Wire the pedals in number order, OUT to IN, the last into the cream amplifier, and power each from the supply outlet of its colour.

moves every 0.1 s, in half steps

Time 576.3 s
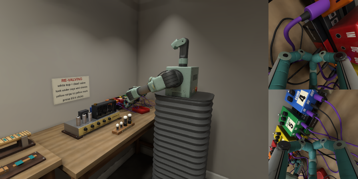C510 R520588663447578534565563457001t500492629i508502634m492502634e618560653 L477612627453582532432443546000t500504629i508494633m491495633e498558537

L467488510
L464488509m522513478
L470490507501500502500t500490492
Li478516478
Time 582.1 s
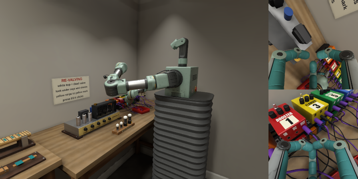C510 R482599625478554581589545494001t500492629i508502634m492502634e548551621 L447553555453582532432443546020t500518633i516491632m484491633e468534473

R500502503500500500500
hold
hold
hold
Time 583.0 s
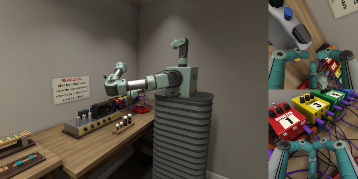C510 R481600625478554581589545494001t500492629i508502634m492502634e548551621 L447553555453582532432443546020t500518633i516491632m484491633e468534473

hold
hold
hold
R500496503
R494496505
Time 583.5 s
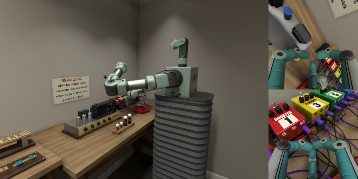C510 R482600625478554581589545494001t500492629i508502634m492502634e548551621 L447553555453582532432443546020t500518633i516491632m484491633e468533473

R487496510501502502500
R483496510
R483496510
R484496509
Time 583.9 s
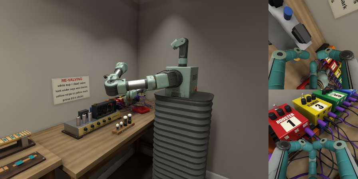C510 R479600627478554582589546493001t500492629i508502634m492502634e546551620 L447553555453582532432443546020t500518633i516491632m484491633e468533473

R492496506500500503500
R498496504
hold
hold
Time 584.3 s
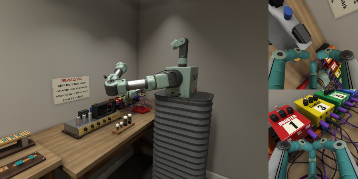C510 R477600628478554581588546493001t500492629i508502634m492503634e546550619 L447553555453582532432443546020t500518633i516491632m484491633e468533473

hold
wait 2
R503498500500502500500
R503500500502504499500
R500500503
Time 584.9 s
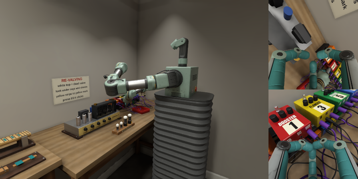C510 R477600628479553582588546493001t500492629i508502634m492502634e546550619 L447553555453582532432443546020t500518633i516491632m484491633e468533473

R496498505
R493498508
R493496508
hold
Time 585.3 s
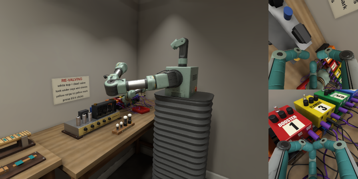C510 R476601629480553582589546492001t500492629i508502634m492503634e545550618 L447553555453582532432443546020t500518633i516491632m484491633e468533473

R498496504
R498496504t500507496 L503498500
hold
Ri480491483
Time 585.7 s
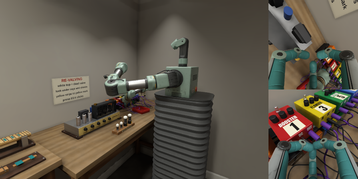C510 R476601629480553582589546492000t500493629i508502634m492503634e545550617 L447553555453582532432443546020t500518633i516491632m484491633e468534473

hold
R498492501t500510494i477489478m522489479
R495484496t500510493i476488477m523488478
R491482494t500511493i475488476m523488477
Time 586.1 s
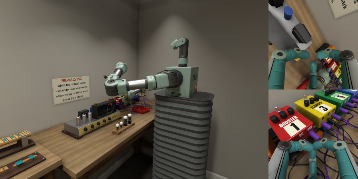C510 R475600629480553582589546492000t500493629i508503634m492504634e545550617 L447553555453582532432443546020t500518633i516491632m484491633e468534473

R486482498500500503500m524488477
R482486503t500511492m524487477
R479486508i474487475
R478488511i474486475m524486476
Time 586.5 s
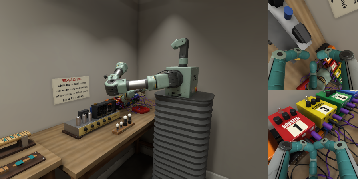C510 R474599628480554582588546492000t500495629i508505635m492505634e544549616 L448553555452582532432443546020t500518633i516491632m484491633e468534473

Rt500510492
Rm525486476
hold
hold
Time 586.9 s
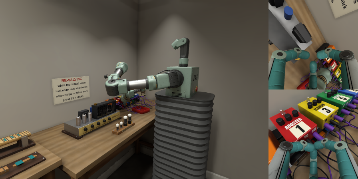C510 R473598628480554582588546492000t500496630i509505635m492506635e543549615 L448553555452582532432443546020t500518633i516491632m484491633e468534474

Rt500510491
hold
R492494509
R496494508
R501496504i473484474
R507498502
R510498500
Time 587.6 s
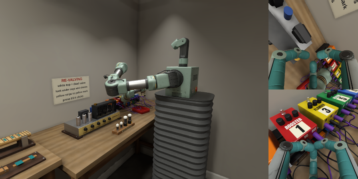C510 R473598628479554582588546492000t500495630i508504635m492505635e543549616 L447553555453582532432443546020t500518633i516491632m484491633e468534474

R512498499m525485475
R510496497
hold
Rt500512490
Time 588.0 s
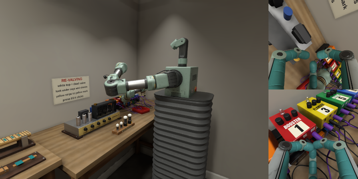C510 R474599628479553582588546492000t500494631i508502635m492503635e544549617 L447553555453582532432443546020t500518633i516491632m484491633e468534473

hold
hold
R506496498t500511491i475489476m523489477 L514490495t500509500i507496501m493496500
Rt500503496i486495486m512495487 L525484486t500515501i514492504m486492503
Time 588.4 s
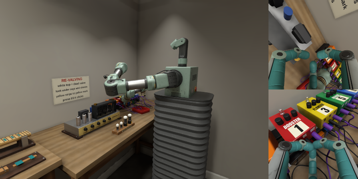C510 R474599628479553582588547492000t500493631i508502636m492503635e544549617 L447553555453582532432443546023t500519633i517490632m483490633e468533473

Rt500494501i500503495m499502496 L545472474t500517506i516491507m484491507
R510496497t500491502i506506497m494505498 L560462463t500512505
R512496493i506507498m494507498 L572456456t500506504
R515496494i506506500m494506500 L574456455
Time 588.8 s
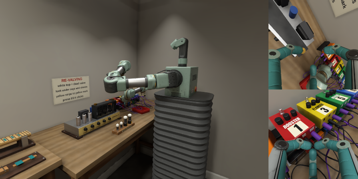C510 R475598628479553582588547492011t500485632i512506632m488506632e544550617 L455548550452582532432442546057t500537638i532482639m468482639e468527469

R514496495i502502501m495504500 L562462463
R514494495 L547472472
R517486492 L528482484
R522478489 Lt500501500
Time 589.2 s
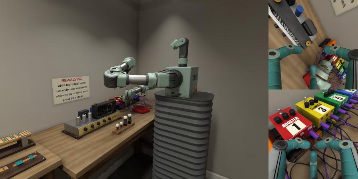C510 R477598627479553582588547492018t500484633i514508633m484510632e545550618 L464543545452582532432442546058t500537639i532481639m468481640e468519465

R528464484m501500500
R533452478m502498500
R542440473e493446518
R550432467t500495500i504502500m497501500e482402516
